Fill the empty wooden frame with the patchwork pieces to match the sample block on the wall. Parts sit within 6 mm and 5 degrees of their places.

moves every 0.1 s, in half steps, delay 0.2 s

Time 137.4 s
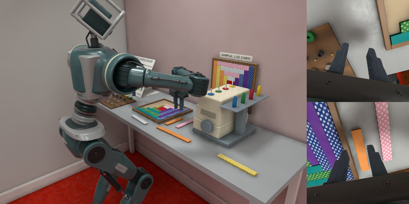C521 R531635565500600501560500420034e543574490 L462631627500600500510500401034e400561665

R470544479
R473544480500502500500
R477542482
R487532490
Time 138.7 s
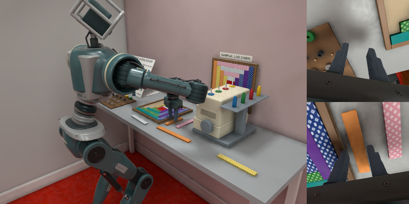C521 R522647559500600501559501419034e542580486 L462632627500600500510500401034e400561665

hold
hold
R496502494498498499497
R496502490
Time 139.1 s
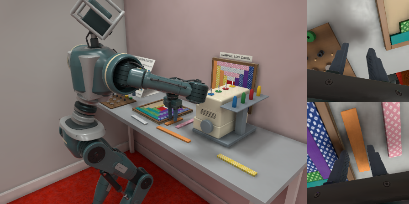C521 R522647559500600500559500419034e542580486 L462631627500600500510500401034e400561665

R497506490497498501500
R500512496
R499520497
R500526496
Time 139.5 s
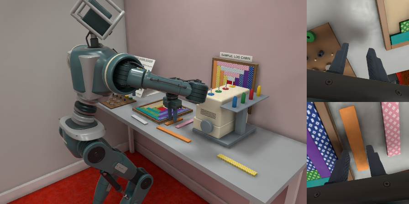C521 R521647558500600500560500420031e542580486 L462631627500600500510500401034e400561665

R502512501
hold
hold
hold
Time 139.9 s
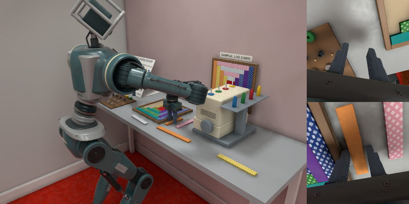C521 R521651557500600499560499420031e541582486 L462631627500600500510500401034e400561665

hold
R500500500500500500469
hold
hold
hold
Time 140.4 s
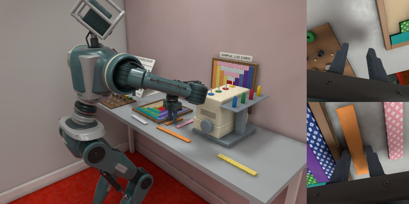C521 R521651557500600499560499420024e541582486 L462631627500600500510500401034e400561665

R500498500
R500488500
R499472502 L496498498500502500500
R498454504 L478488495500510504500
R498442510e508472508 L455478488501520509500
